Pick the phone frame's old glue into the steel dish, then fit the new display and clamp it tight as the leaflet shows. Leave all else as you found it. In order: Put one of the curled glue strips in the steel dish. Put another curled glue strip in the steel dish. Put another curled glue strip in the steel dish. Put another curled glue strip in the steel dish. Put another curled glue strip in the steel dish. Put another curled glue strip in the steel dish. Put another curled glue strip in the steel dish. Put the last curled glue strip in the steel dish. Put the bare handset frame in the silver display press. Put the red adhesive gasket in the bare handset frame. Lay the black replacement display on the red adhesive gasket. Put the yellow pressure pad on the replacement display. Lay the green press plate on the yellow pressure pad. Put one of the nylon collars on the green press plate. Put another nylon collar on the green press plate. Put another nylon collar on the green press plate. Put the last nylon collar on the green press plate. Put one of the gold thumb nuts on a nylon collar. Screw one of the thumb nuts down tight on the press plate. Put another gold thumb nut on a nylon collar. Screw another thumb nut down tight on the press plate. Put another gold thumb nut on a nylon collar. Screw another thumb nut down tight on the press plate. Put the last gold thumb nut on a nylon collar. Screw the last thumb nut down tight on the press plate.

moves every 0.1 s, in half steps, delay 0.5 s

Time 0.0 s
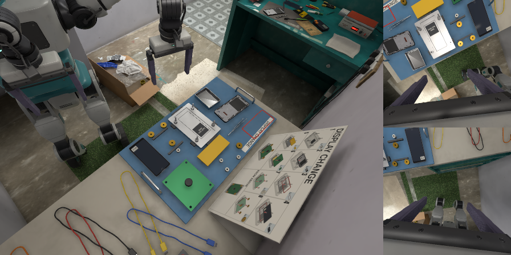C558 R410638348500600500413500451128e341581318 L494644393500600500413500451128e473583465

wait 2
L501500501
L504500507500498500500
L506500511499496501500
L508500514499494501500e497506514
L511500517497494500500e494502514
L511502520497492500500e496510518
L510504521499492501500e497516520
L510506524499492501500e497518520
L510508524497492503500e497520520
L508508523496492504500
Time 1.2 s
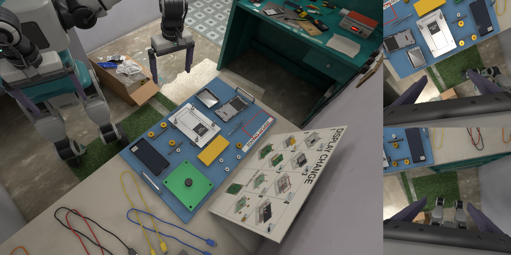C558 R410638348500600500413500451128e341581318 L495644395499600499415499448128e473585467

L507512521497492506500
L505516520499492504500
L503516517499494504500e500530514
L500518511497494506500e504538510
L500520506496496507500e506538506
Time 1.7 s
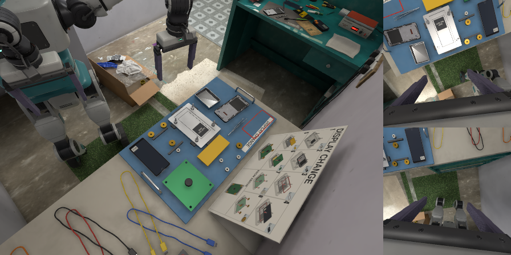C558 R409638348500600500413500451128e341581318 L498646401498600497419496442128e472589473

L497520500497498506500e506536503
L493520496497500506500e509538497
L492518491500502506500e511534489
L492514486500504506500e514532486
L492512480499504504500e514530483
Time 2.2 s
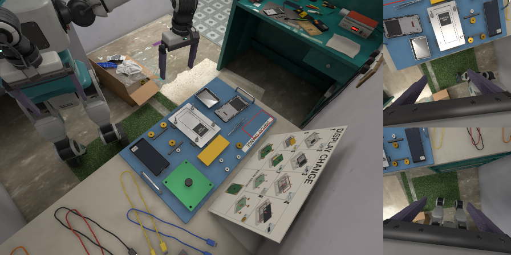C558 R409638348500600500413500451128e341581318 L499650406493600493423490437128e472598477

L492508477499506501500e514524480
L492508474500506500500
L492504474501506499500
Re500502500 L495498474503508497500e514510472
L495494474503508497500e512504472
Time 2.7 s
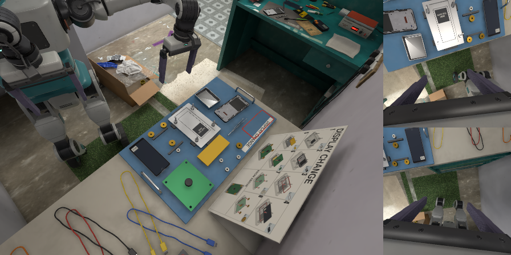C558 R409638348500600500413500451128e341581318 L497655404487599491424484437128e474607476

Re500500500 L496490473503510494500e513498470
L499490476503508494500e509498472
Re501500501 L500486480503506494500e509492475
L500486483504506493500e507490476
L502484484503506492500e503488480
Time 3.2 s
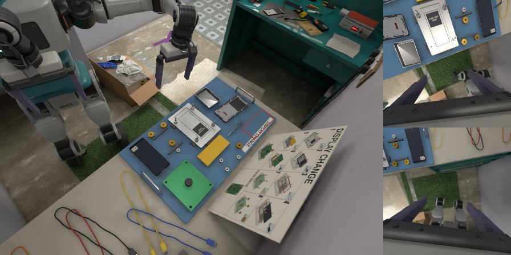C558 R410638348500600500413500451128e341581318 L495656398487599492420485442128e478613469

L502486487504506493500e504490484
L503486489504504493500e503486483
L503488492503502494500
L501488493500502494500
L501490496501502496500
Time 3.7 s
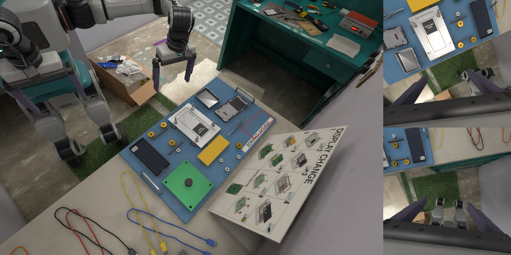C558 R410638348500600500413500451128e341581318 L495653391492600496415491447128e481611462

L501492496501502496500
hold
hold
hold
B500500503
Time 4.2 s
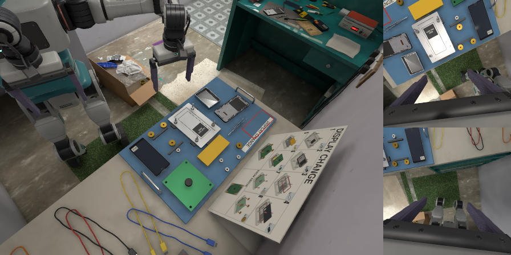C558 R409638348500600500413500451128e341581318 L495649389498600499413498450128e482609458

B500500510
B500500519
L501500501 B501500529
R501500501 B501500538
L501500501 B501500547
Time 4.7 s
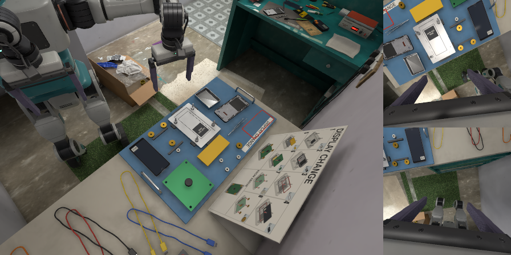C558 R410638348500600500413500450128e341581318 L495648388500600500413500451128e482608457

B500500555
L500500503 B501500561
B501500567
B501500572
R501500501 B501500575
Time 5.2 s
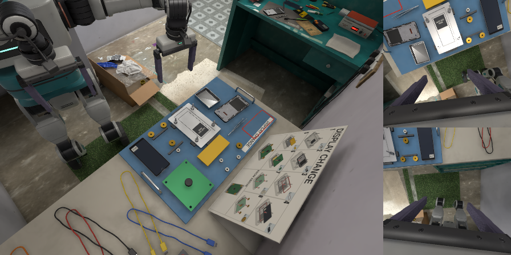C558 R417638354500600500419500442128e350581318 L498648403500600500418500442128e478608468

L500500503 B501500577
B501500579
B501500579
B501500578
B501500575
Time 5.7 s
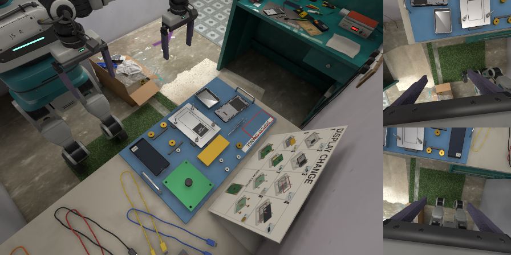C558 R431638373500600500436500423128e374581321 L497648441500600500436500424128e463608498

B501500572
B501500567
B501500561
B501500555
R499500499 L500498497 B501500547
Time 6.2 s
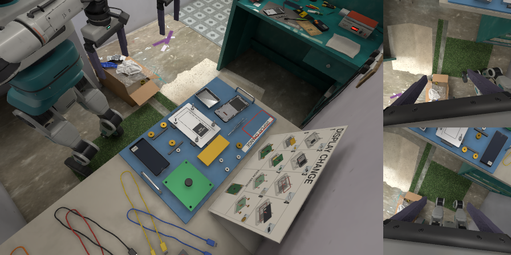C558 R441638399500600500462500408128e403581333 L484648484500600499461500408128e434608528

B501500539
L501500499 B500500530
R501500499 B500500520
L501500499 B500500510
B503500499
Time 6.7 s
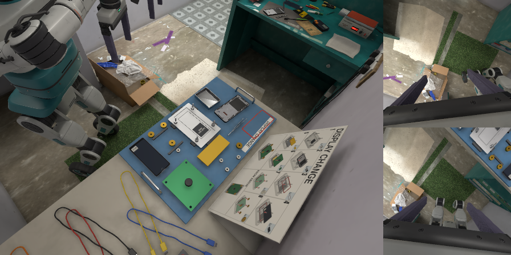C558 R443638421500600500485500401128e423581348 L465648514500600500484500401128e404608545

R500500497 B509500485
B518500470
L504502496 B527499456
B535498445
R503502497 L503500497 B540498437
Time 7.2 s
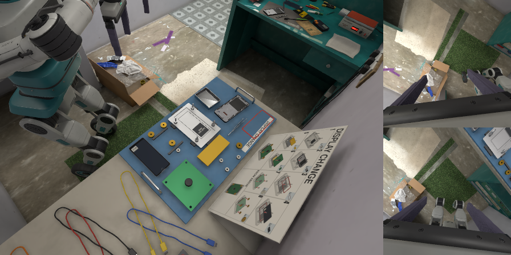C558 R443638429500600500493500400128e429581356 L457648523500600500493500400128e392608550

B542498431
L501500499 B543497430
B542497432
B538498438
B532498447
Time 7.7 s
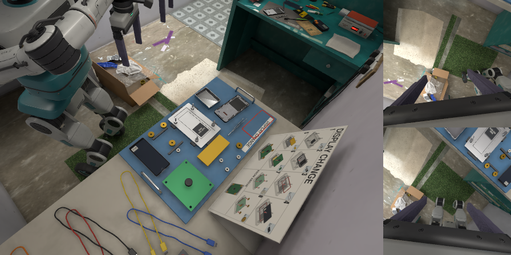C558 R457638413500600500478500402128e432581344 L485648503500600500477500403128e420608542

B524499460
L497498503 B515499474
B507500489
R499498504 L497498506 B501500497
B500500499
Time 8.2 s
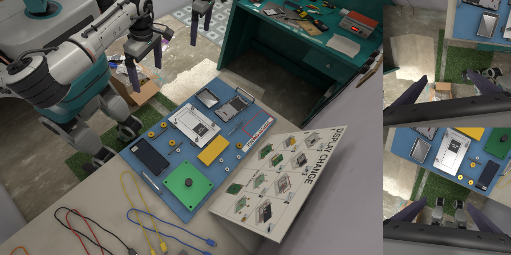C558 R475639381500600500454500411128e433582321 L525648462500600500453500411128e473608515

L500500500500500500500 B502500497
B504500495
B504500493
B505500492
L499500501 B506500491
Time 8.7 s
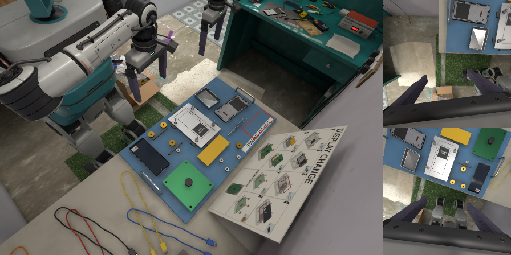C558 R477638373500600500448500415128e432582313 L533648450500600500448500415128e488608503

B507500490
B507500488
B508500487
B508500487
B509500486
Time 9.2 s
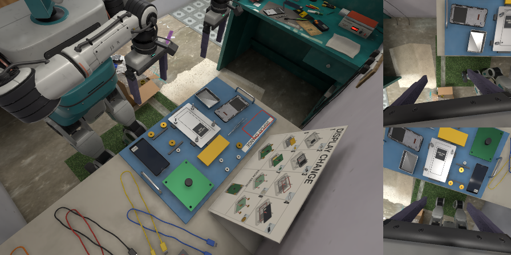C558 R478638369500600500446500416128e432582312 L536648445500600500446500416128e491608500

B509500485
B510500484
B510500483
B510500483
B511500483
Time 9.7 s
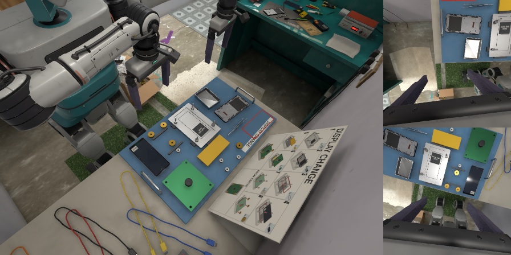C558 R480638363500600500442500418128e431582308 L541648436500600500442500419128e499608493

B511500483
B511499483
B510499483
B510500483
B510500483
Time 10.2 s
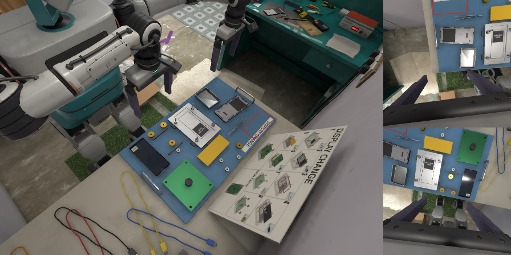C558 R482638354500600500437500422128e429582303 L547648423500600500437500423128e509608483

B510500484
B509500485
B509500486
B508500486
B508500487
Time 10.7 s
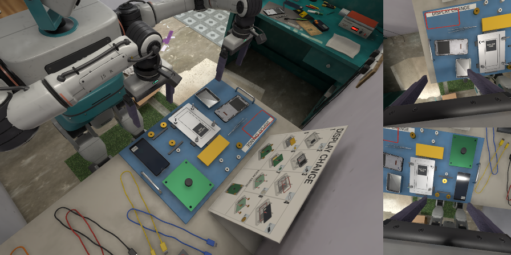C558 R483638345500600500432500427128e427582297 L553648410500600500432500427128e519608472

B507500489
B506500490
B506500491
B505500492
B504500494
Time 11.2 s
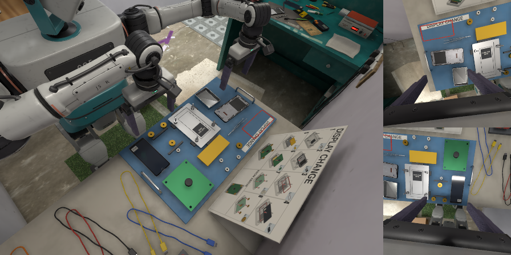C558 R484638337500600500428500431128e425582292 L557648398500600500428500431128e527608462

B503500495
B502500496
hold
hold
hold
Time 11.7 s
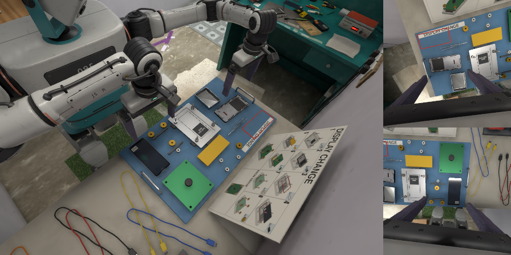C558 R484638332500600500426500433128e424582289 L560648390500600500425500434128e532608455

hold
hold
hold
hold
hold
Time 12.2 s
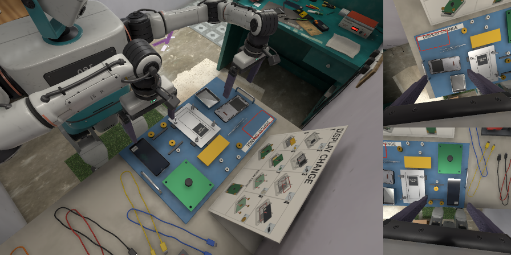C558 R484638331500600500425500434128e423582288 L560648388500600500425500434128e533608453

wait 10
R493500490 L500500500500500500460
R485500476 L500502500500500500460
R471500453 L500508500500500500460
R460500436 L500518500
R451500422 L500538500
R449500416 L497560497500500500460
R449500413e427508457 L492572486500500500460
R446500413 L485578473500500500460
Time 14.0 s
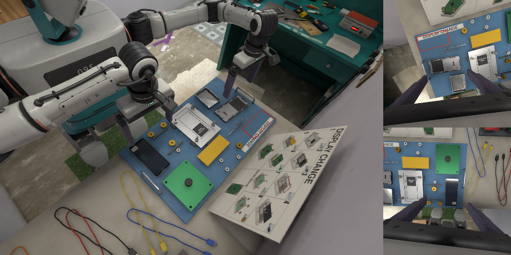C558 R482638327500600500425500434128e421582286 L560649388500600500425500434128e533608453

R446500413 L472576452500498500461
R446500413 L463570436
R446500413 L468552444
R449500413 L478532463
R447500415e435508488 L489514483
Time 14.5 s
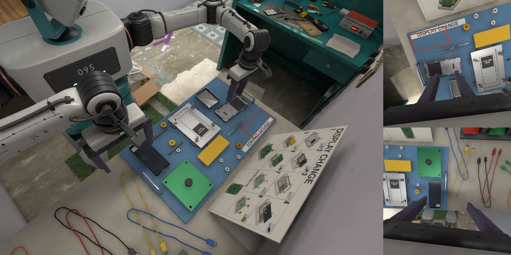C558 R468638305501600500425501434128e404585273 L559663386500600500425500434039e532611455

R447500415
R450498420
R456500429
R468500447
R481500469
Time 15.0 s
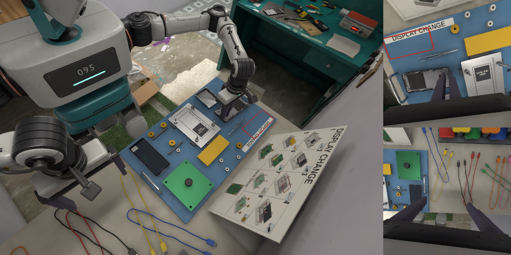C558 R453638281501600501425501434128e384590265 L552678374500600501425500434010e536614447

R492500486 L500500500
hold
hold
hold
L500506500
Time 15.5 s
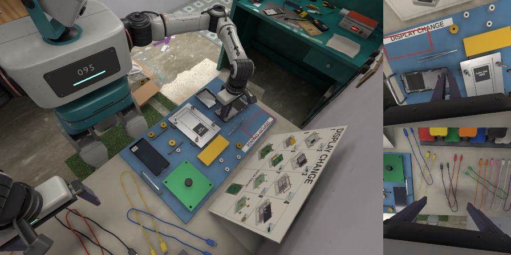C558 R442638263500600500425501434128e370593263 L551678373500600500425500434010e536614447

L501512499500498500500
L501512499
L500508500
L500506500
L500502500
hold
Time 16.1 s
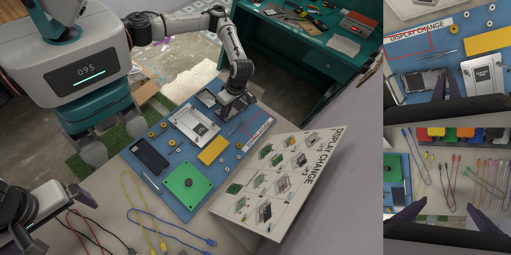C558 R441638262500600500425500434128e369594263 L551678373500600500425500433010e536614447

L500500500500500500490
hold
L500500500
hold
hold
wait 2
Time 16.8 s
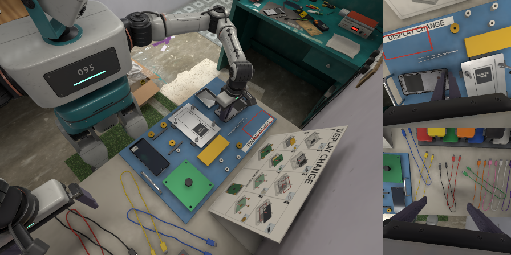C558 R441638262500600500425500434128e370594263 L552680373500600500426500433010e536614447

hold
L500484500
L499472501500502500500
L493472507500514500500
L486480517500530500500
L473490532500556500500
L460496548500580500500
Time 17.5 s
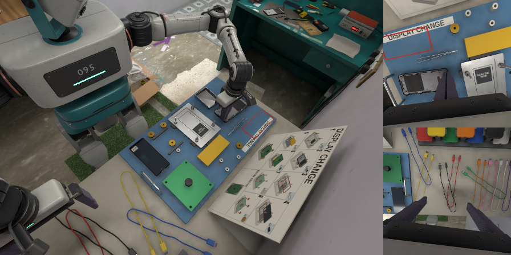C558 R441638262500600500425500434128e370594263 L552680373500600500426500433002e536614447

L450500557500596500500
L447500563501604501500
L447500563501608501500
L448500559501604501500
L456500549501588501500
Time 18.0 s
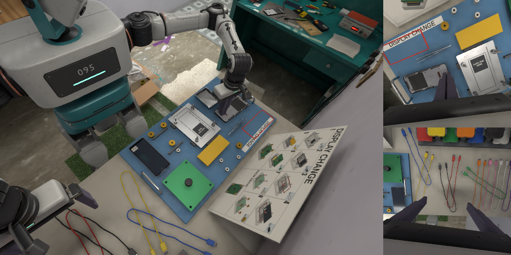C558 R441638262500600500425500434128e370594263 L548674377500600500412500453002e534613451

L467502538501568501500
L481514524500542500500e480504522
L491524511500518500500e490506513
L497528503e499502504
L500524500500502500510e501500501
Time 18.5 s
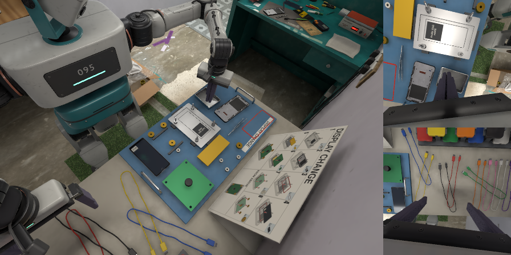C558 R441638262500600500425500434128e370594263 L534674394500600500411500546002e523613468

L501514499500500500508
hold
L500502500
hold
L500500500
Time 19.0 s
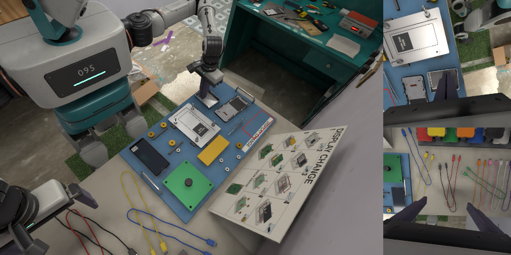C558 R441638262500600500425500434128e370594263 L529678399500600500432500574002e518613474

hold
hold
hold
hold
L501486499
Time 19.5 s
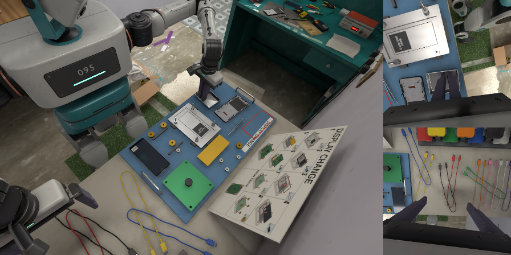C558 R441638262500600500425500434128e370594263 L529680399500600500432499573010e518613473

L506472494
L516474485
L526482475500500500523
L539492462
L549498452500502500500
L552500450
L553500451
L550506454e530498454
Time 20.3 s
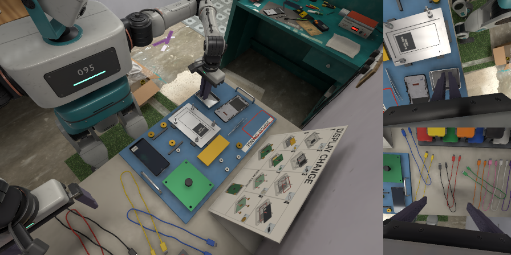C558 R441638262500600500425500434128e370594263 L531676398500600500432500574010e520613472

L544510457e526496458
L531516469e517500472
L520520480e510504485
L510514493e504502496
L503504497
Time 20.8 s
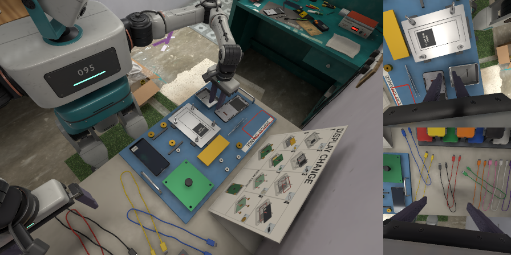C558 R441638262500600500425500434128e370594263 L543675385499600501433499574033e530614459

L500500500
hold
hold
L499506501500502500500
L499512501
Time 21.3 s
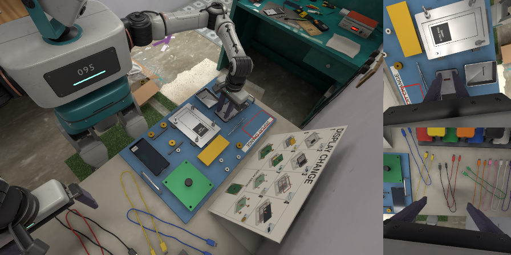C558 R441638262500600500425500434128e369594263 L551679378499600501433499574033e534614451

L499512501
L500508500
L500504500
hold
hold
L499500499
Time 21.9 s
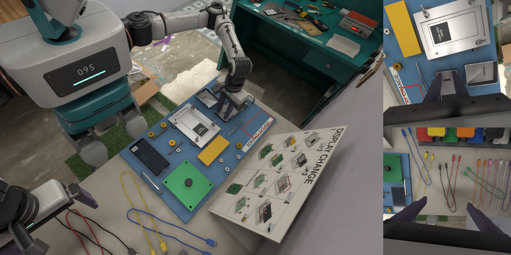C558 R441638262500600500425500434128e369594263 L551680378500600500434500575033e534614451

L497500497
L493500493
L490500490
L487500490
L487500490
L492500491
